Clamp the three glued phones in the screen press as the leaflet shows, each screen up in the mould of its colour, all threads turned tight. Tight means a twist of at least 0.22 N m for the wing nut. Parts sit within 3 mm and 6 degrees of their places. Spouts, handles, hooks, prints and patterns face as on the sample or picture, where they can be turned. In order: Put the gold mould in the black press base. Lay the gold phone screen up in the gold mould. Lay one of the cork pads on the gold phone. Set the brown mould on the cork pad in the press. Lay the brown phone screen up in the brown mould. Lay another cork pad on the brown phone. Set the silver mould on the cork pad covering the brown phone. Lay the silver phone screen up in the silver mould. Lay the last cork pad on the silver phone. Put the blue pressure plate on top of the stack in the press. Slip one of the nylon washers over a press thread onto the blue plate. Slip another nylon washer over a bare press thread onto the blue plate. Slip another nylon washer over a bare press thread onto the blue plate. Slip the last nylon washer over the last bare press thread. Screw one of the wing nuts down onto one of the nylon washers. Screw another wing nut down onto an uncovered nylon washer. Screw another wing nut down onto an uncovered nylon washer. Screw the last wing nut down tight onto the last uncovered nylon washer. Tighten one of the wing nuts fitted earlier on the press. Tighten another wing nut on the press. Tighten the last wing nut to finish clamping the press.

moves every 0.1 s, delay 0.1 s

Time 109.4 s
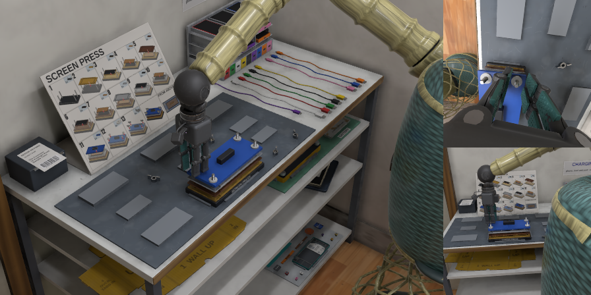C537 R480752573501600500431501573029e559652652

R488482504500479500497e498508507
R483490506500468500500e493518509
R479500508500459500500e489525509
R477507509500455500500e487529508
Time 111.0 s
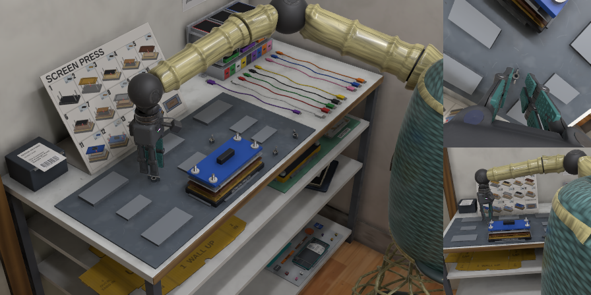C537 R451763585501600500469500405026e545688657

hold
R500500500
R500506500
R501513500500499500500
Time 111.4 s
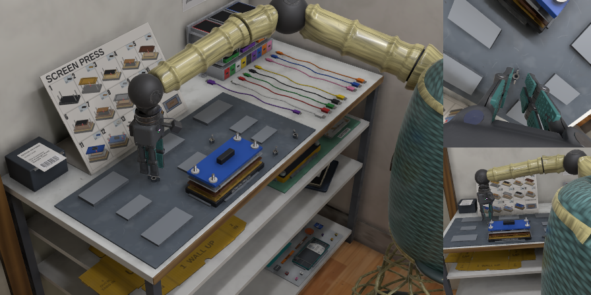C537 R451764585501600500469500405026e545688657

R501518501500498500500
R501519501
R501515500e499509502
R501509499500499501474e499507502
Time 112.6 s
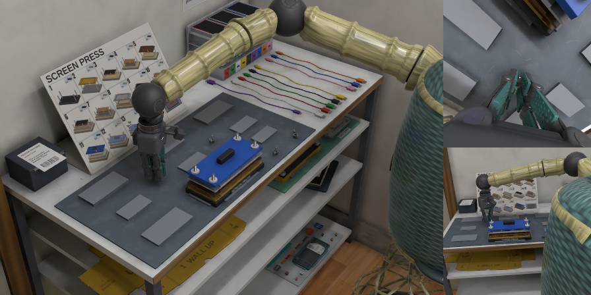C537 R455764584500600500485500401011e546688659

R525462489500471499500e509485510
R530461487500465499500e510484510
R533464486500463499500e510486510
R534468485500463499500e510488510
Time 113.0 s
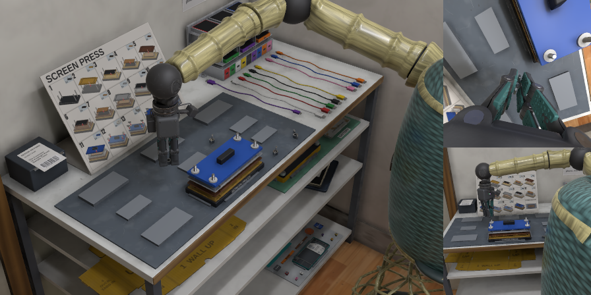C537 R467750579500600500531500405011e550681664

R532478487500466499500e508492509
R529490488500472499500e505497507
R521498491500480499500e502501505
R514501494500488499500e501502503
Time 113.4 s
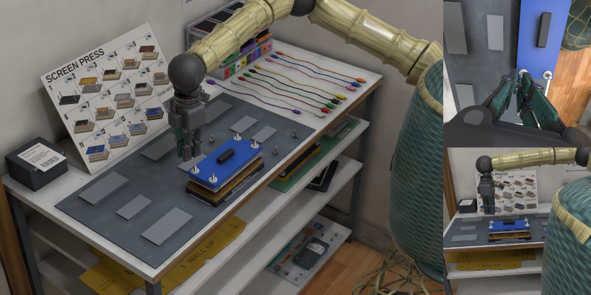C537 R479744574500600500568500426011e553679667

R507503497500495499500
hold
hold
hold
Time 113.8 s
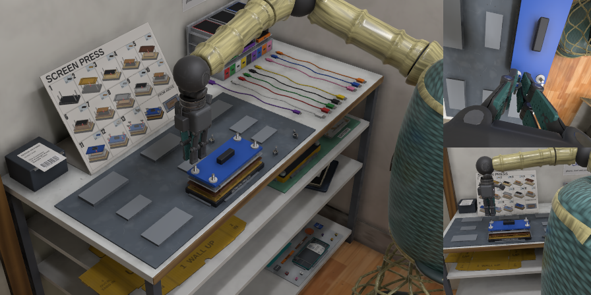C537 R480744573501600500571499429011e553680667

R500505500
R501510500
R501512500
R500512500
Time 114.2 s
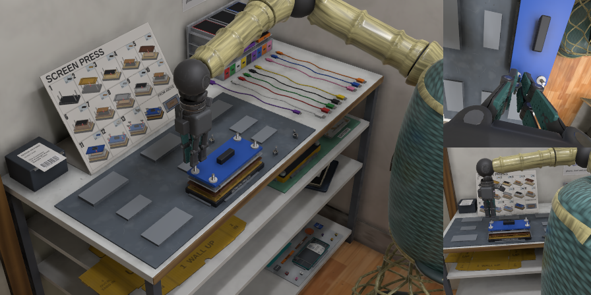C537 R481748573501600500571499429011e552681668

R500512500
R500511500e499508503
R501510500
R500506500500501500500
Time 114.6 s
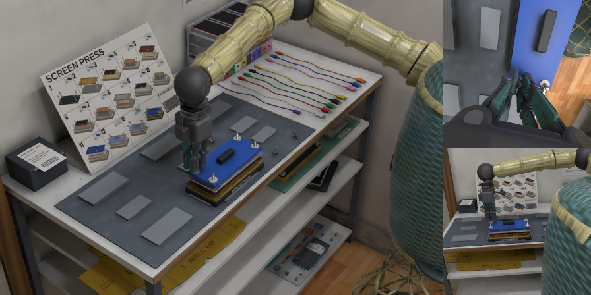C537 R480753573501600500571500429011e552683668

R500503499500512500500
R501502499500525500500e501495499
R501502499500537500500
R501502500500546500500e502489497
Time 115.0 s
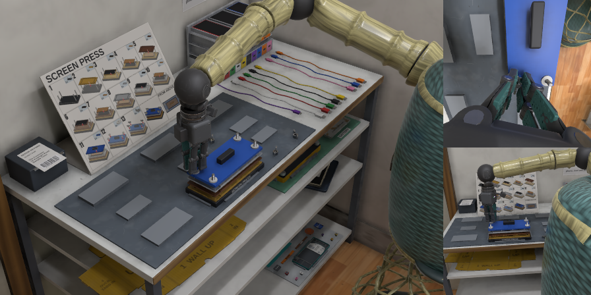C537 R480753573501600500543500410011e552681667

R501502500500551500500
R501502500500552500500e503486495
R501502500500553500500
R500502500500553500500e503484493
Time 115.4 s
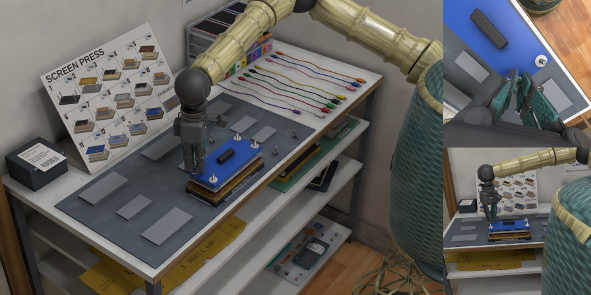C537 R480753573500600499467500406011e554674665

R500502500500554500500
R500502500500554500500e504482492
R501502500501553500500
R500502500500554499500e504481489
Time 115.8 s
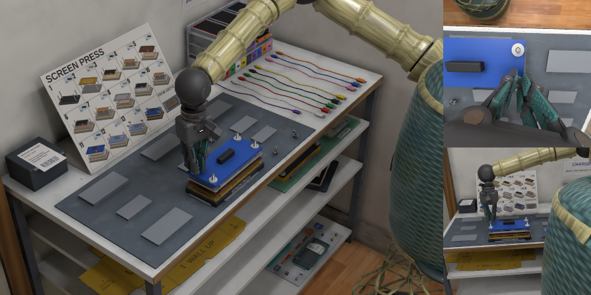C537 R480753573500600500405500468011e555666662

R500502501500554499500e504482489
R501501501501554500500e505480487
R501501501501553500500
R500501501500554500500e505478484
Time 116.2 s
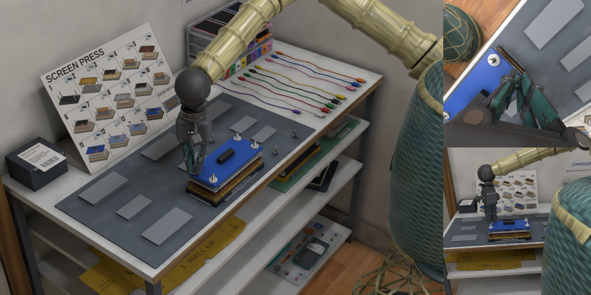C537 R480753573500600499407500537011e558657656

R500501501500556500500
R500501501501556500500e506476479
R500501501501557499500
R500501502500557500500
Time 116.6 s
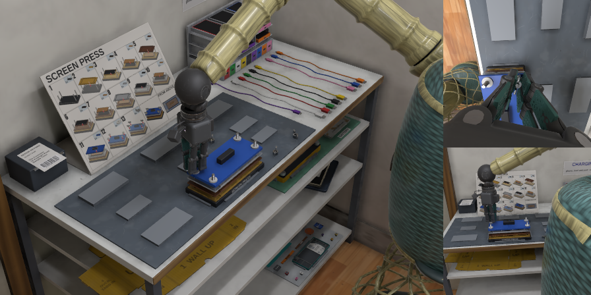C537 R480753573501600499477501597011e560647648

R500501502501557500500e509474472
R500501502501558500500
R500501502501559500500e510475466
R500501502501559500500
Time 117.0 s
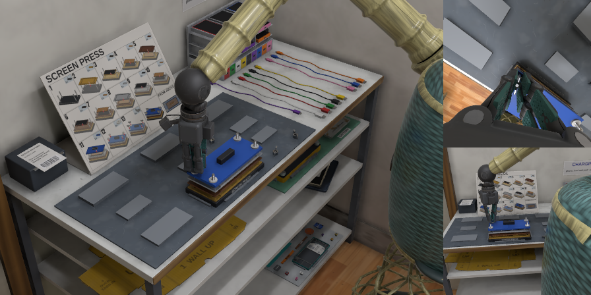C537 R480753572500600499550501587011e564636635

R500501503501559500500e510478461
R500501503501559500500
R500501503501559500500e510481456
R500500503501552500500
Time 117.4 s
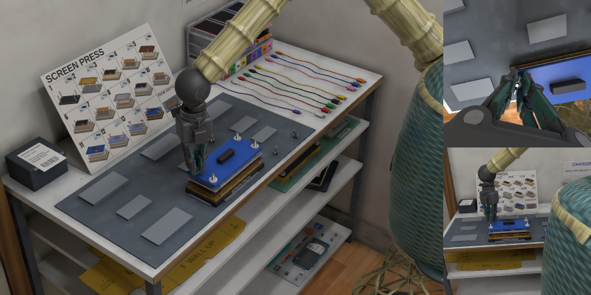C537 R481753572500600499599500516011e568627618

R500500503501541500500
R499500503502526500500e504495478
hold
R499500504501503500500
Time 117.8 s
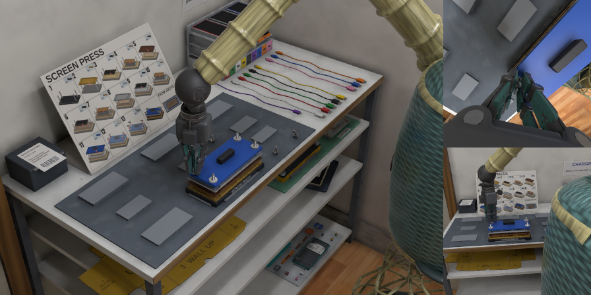C537 R481754572500600499597499475011e570625609

hold
hold
R500500504501500500522
hold
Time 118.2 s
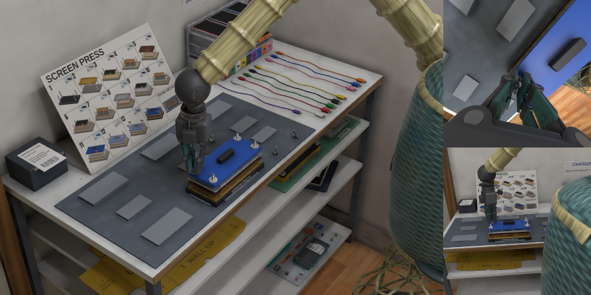C537 R481754572501600499597499474015e570624609

R499500502
hold
R500497499500494500500
R500493500500483500500
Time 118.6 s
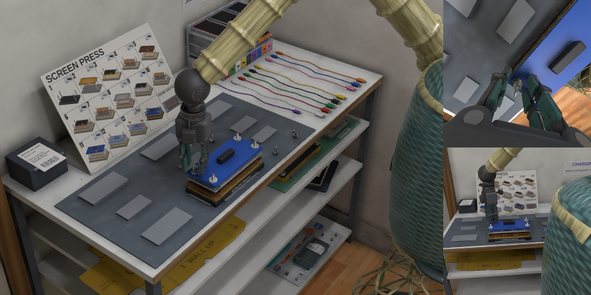C537 R480753573500600500598500478033e570624610

R501490500500469500500
R501489499500454500500e496508535
R500491499500446499500e493513542
R500496500500444499500e490518541
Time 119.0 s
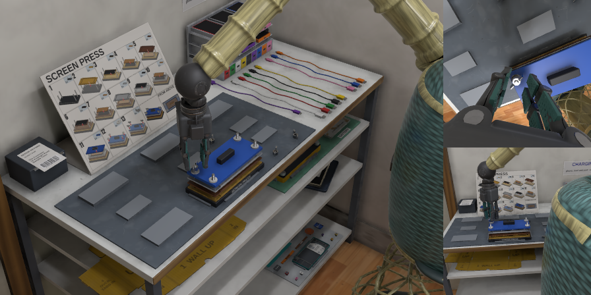C537 R481749573500600500592500540033e569627623

R500499500500444500500e490521538
R500500499500444500500
R500500499500444500500e489524533
R500500499500445499500
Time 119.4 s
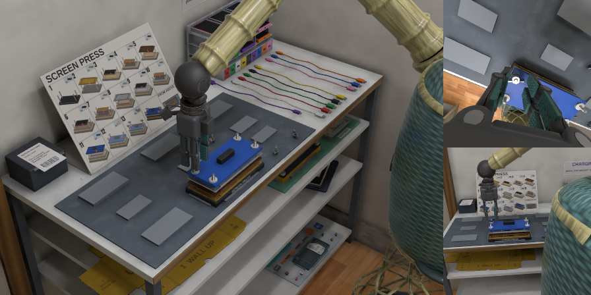C537 R480748573500600500519500598033e565637639

R500501500500444499500e490525528
R500501499500444500500e491526527
R501500499500444500500
R501500499500446500500e492524521
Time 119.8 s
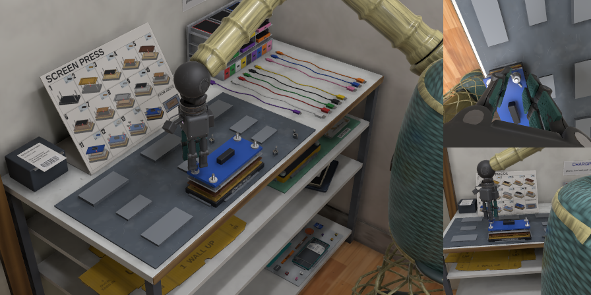C537 R480748573500600500447500585033e561648651

R500502499500453500500
R500507500500465500500
R500508499500487500500
R500506499500518500500e500498496
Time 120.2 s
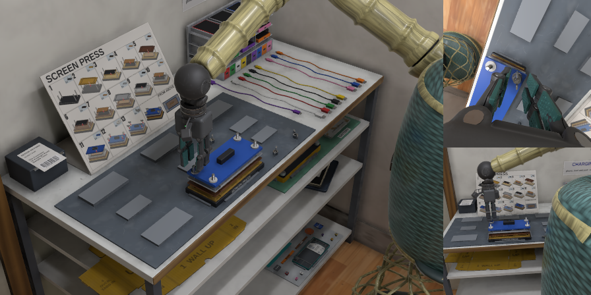C537 R481751573500600500413500549033e559655655

R500503500500541500484e503487489
R500501500500552500500
R500500500500555500500e508475478
R500500501500556500500
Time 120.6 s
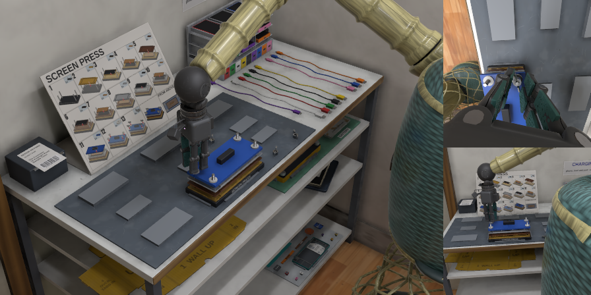C537 R480752573500600500467500594017e561647648

R500500502500556500500e509476475
R500499502501557500500
R500499501501556500500e509476470
R500499501500557501500
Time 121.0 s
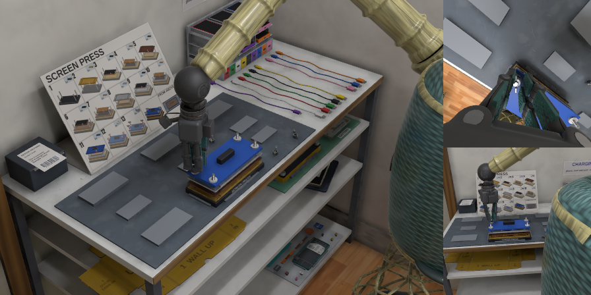C537 R480752573501600500550500587017e564636636

R500499501500556501500e510479466
R500499501500556500500
R500500501500556500500e510482461
R500500501500556500500
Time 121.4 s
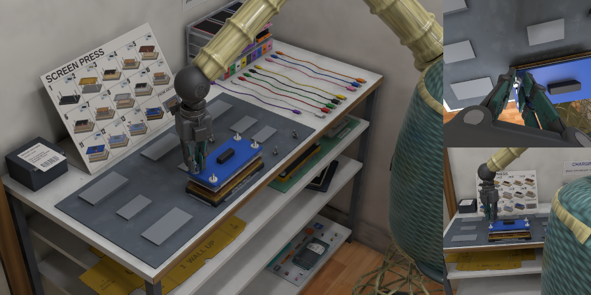C537 R480752573501600499600499508017e569627620

R500499500500551500500e509487461
R500499500501539500500
R499499500501525501500e505495480
R499500500500511501500
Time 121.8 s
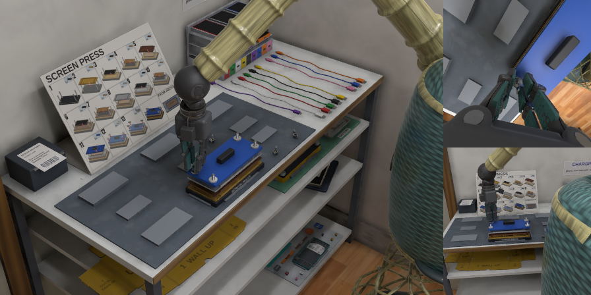C537 R481752573501600500592499460017e572623607

R500500501
hold
hold
R500498500501487500516
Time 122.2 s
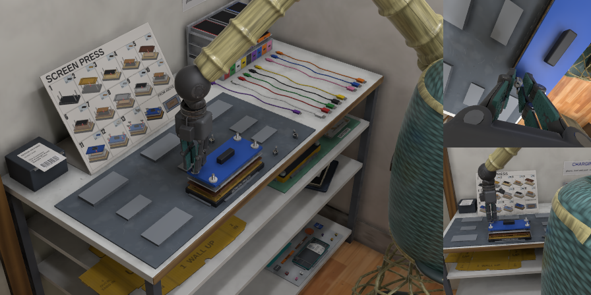C537 R481752573500600500592500460017e572623607

R500495500500473500500
R500493500500458499500e495507534
R500493499500447499500e492512542
R500496499500443500500e491516543
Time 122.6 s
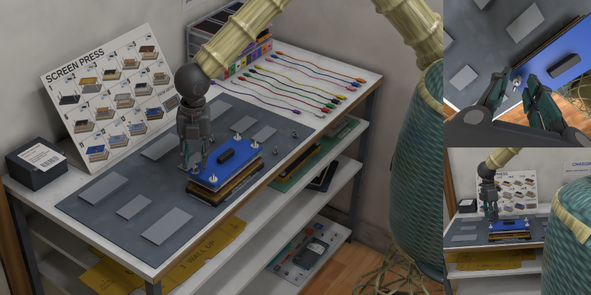C537 R480749573501600500599499516033e570626620

R501499499500442500500e490519541
R501500499500442499500
R500501500500442499500e488524537
R500501499500442500500
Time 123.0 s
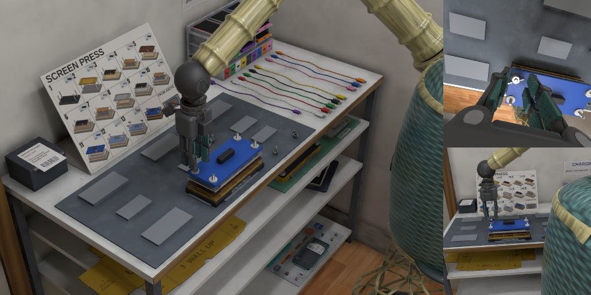C537 R481749573501600500549500587033e565635637

R500500499500442500500e490526531
R501500499500442500500
R500501500500444499500e491526526
R500500499500444499500
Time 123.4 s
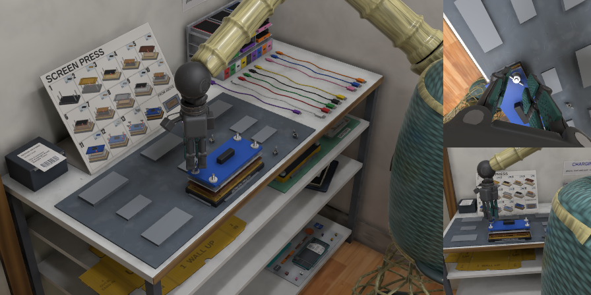C537 R481749573500600500465500594033e562646649

R500501499500446500500e492525520
R500505500500466500500
R500510500500490500484
R500508499500519500500
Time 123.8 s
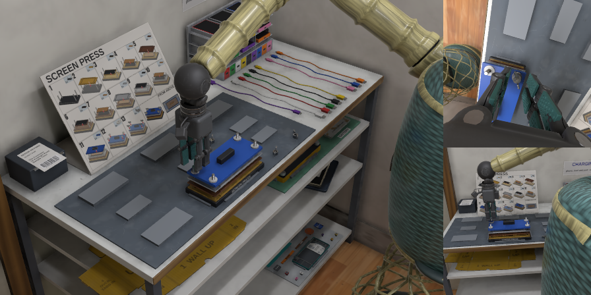C537 R480752573501600500426500567022e559654655

R501503499500542500500e504483486
R500500501500553500500
R500500501500556500500e508476478
R500500501500557500500
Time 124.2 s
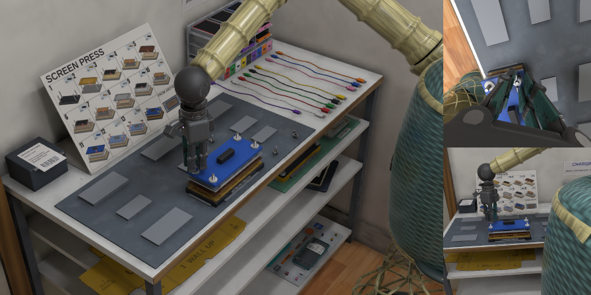C537 R481752573501600500485501599017e561645647

R500500501500559500500e510474472
R499499501501558500500e509475469
R499499502501558500500
R500499501501559501500e511476463
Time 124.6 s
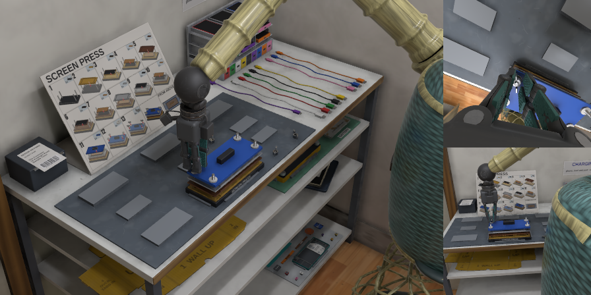C537 R480752573501600500568500574017e565634633

R501499500500559501500
R501499501500559500500e511481460
R500499501500558500500
R500499501500549501500e509487463
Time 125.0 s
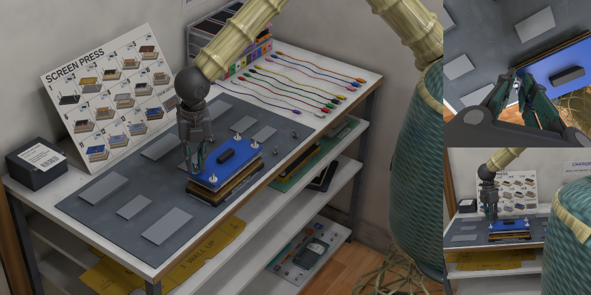C537 R481752573501600499600499493018e570626615

R500499501501537501500
R499499501500522500500
R499500500500508500500
hold
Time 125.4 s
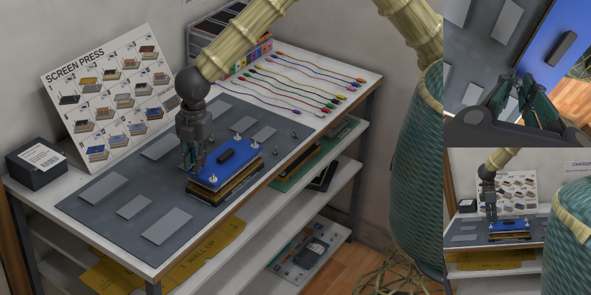C537 R481752573501600500591499458018e571623607

hold
R500497500500488500515
R500495500500475500500e497504522
R500494500500461500500e495508533
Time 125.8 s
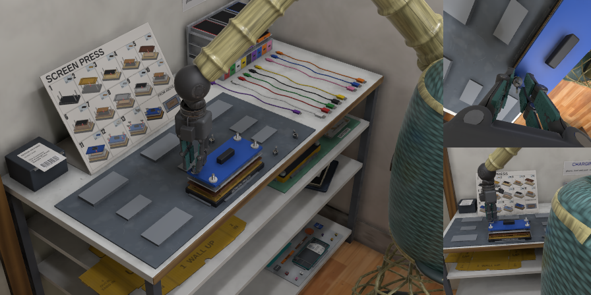C537 R481751573500600500597500475033e571624611

R500493499500449500500e493512540
R500495499500444499500e491515541
R500499500500444499500e489519539
R500501499500444500500e489521538
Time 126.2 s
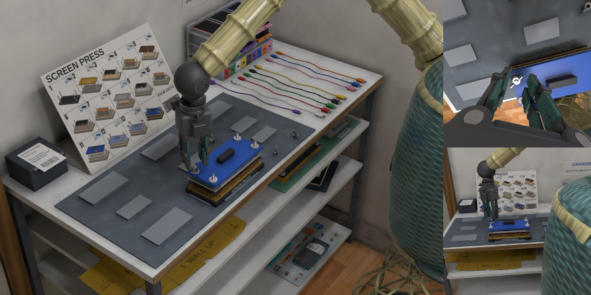C537 R480749573501600500585499553032e568630629

R501500499500444500500
R501500500500444500500e490524533
R500500499500444500500
R500501499500444499500e490526528
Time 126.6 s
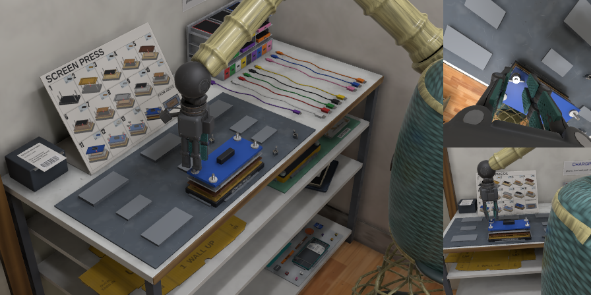C537 R481749573500600500516500599032e564640643

R500500499500443499500
R500500499500444500500e491526524
R500501499500446500500
R501505500500458500500e493521515
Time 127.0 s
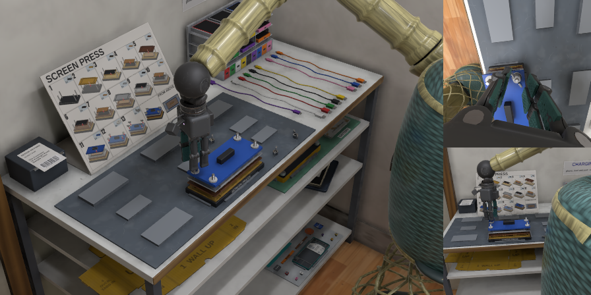C537 R480749573500600500430500571032e560651653

R500508500500475500500
R500507499500505500500
R500505500500534500484e503487489
R501501499500549500500e505481484
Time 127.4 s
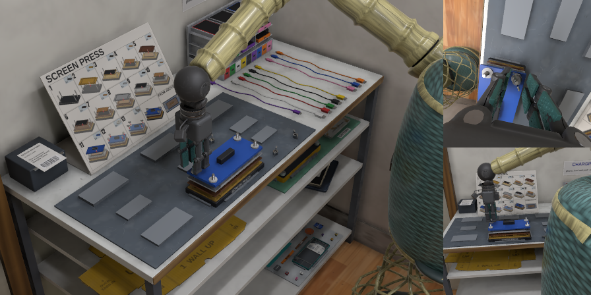C537 R480752573500600500438500579032e559652653

R500501500500554500500
R499500501500556500500e509474476
R500499501500557500500e509475475
R500499501500557500500e509476473
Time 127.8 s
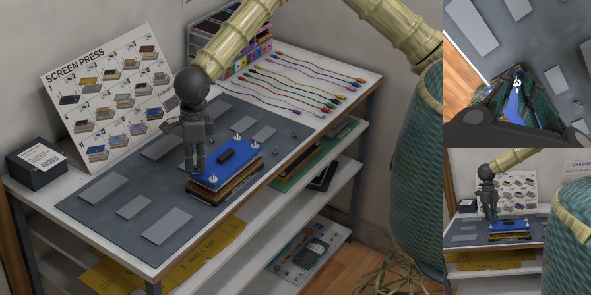C537 R481752573501600499528501596017e562642643

R500499501501556500500e509476470
R500499501501556500500
R500499501500557501500e511477464
R500499501500557501500
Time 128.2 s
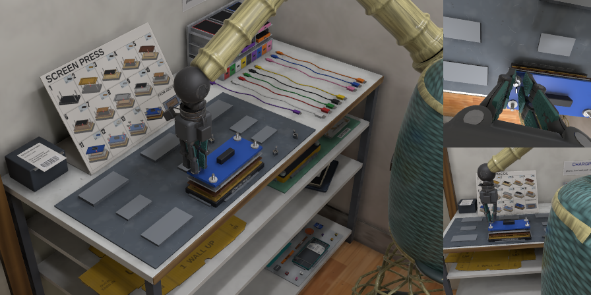C537 R480752573500600499591500541017e566632629

R500500501500557500500e510482461
R500500501500556500500
R500499500500553500500e510487460
R500499500501543500500
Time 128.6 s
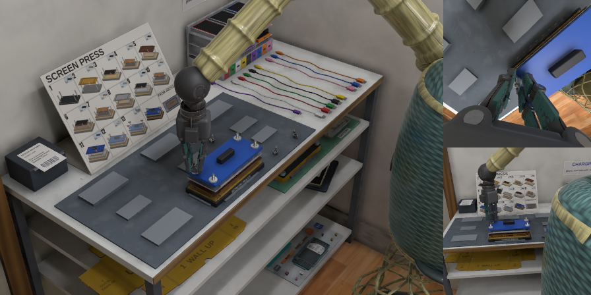C537 R481752573501600499595499469017e570625611

R499499501501531501500e505494476
R499500501500516501500
R499500501500505500500
hold
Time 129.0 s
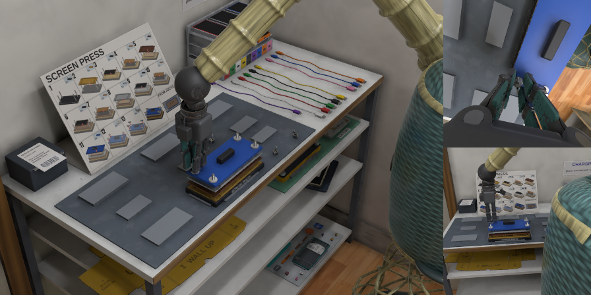C537 R481752573501600499582499442017e572623605

hold
hold
R500498500500487500516
R500495500500473500500
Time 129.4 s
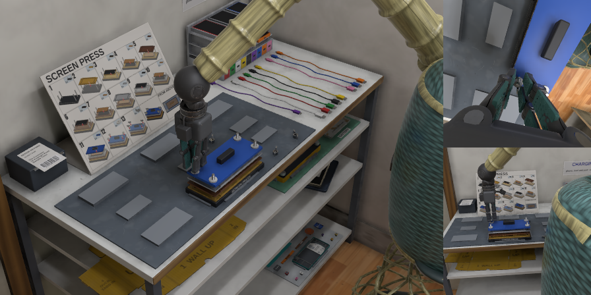C537 R480752573501600500586499449019e571623607

R501494500500458500500e496506532
R501493499500447500500e493510542
R500496499500443500500e491515544
R500499499500441500500e489519542
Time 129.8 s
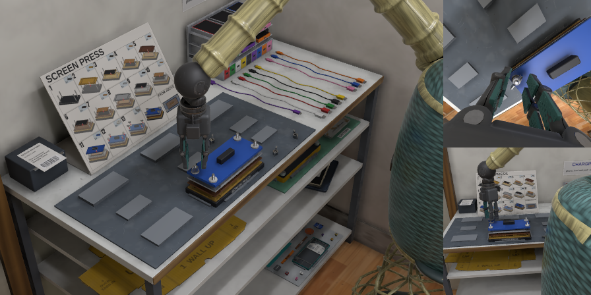C537 R480749573500600500598500521033e569627623

R501501499500441499500
R500500499500442499500e489523537
R500500499500442500500
R500500500500442500500e490526533
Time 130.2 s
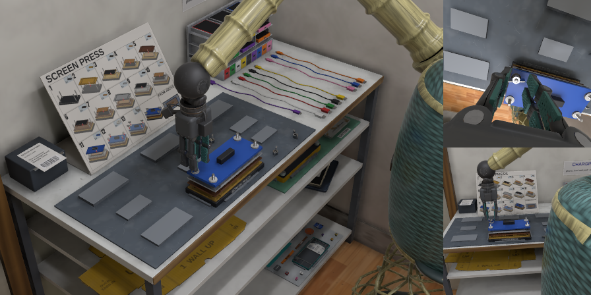C537 R480749573500600500546500589033e565637639

R501500499500442500500
R500501500500443500500e490527527
R500501499500444499500
R500501499500447499500e491525520
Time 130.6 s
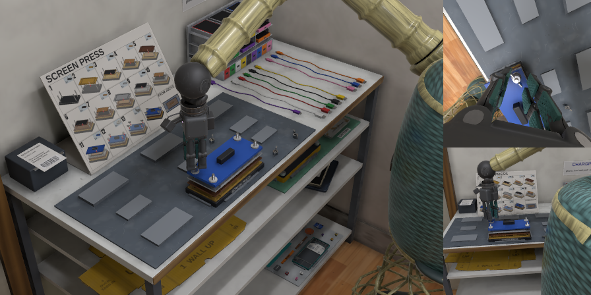C537 R480749573501600500461500592033e561648651

R500505499500466500500
R501510500500489500484
R501508500500519500500e501494493
R500503500500544500500e505483485
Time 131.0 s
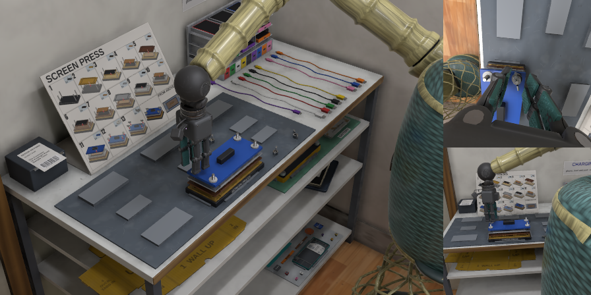C537 R481752573501600500445501584020e559652653

R500500500500555500500
R499499501500556501500e508475476
R499499501501558500500
R500499501500559500500e509475471
